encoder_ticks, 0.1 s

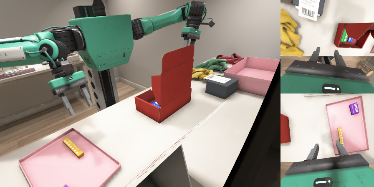R joints 92 83 -92 135 76 -76 46, 453 -356 919, 33 4 -94, 14 -99 1, 59. L joints 112 61 -104 117 111 -79 54, 499 247 996, 0 -25 -97, 0 -97 25, 50. Torso joints 554. Base. Camera 940 -463 1184, -69 55 -46, 66 75 -9
3098,2993,1002,3587,2913,1181,2566,59,3327,2743,870,3378,3311,1153,2661,50,554,0,0,2048

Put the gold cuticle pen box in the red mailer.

3070,3051,994,3560,2910,1219,2474,59,3326,2742,869,3377,3310,1152,2661,50,554,0,0,2048
